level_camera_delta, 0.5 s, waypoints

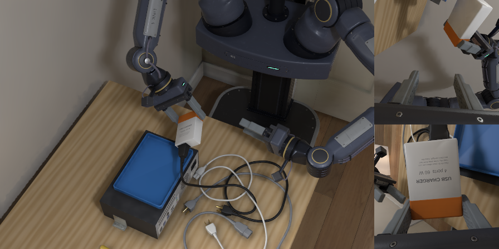R -31 1224 919, 56 76 -33, -78 62 9, 68. L 125 1237 897, -82 4 57, -23 -94 -27, 53. Camera 1391, -3 81 59, 100 3 0

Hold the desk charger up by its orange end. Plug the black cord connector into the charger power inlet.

R434514447496479554490
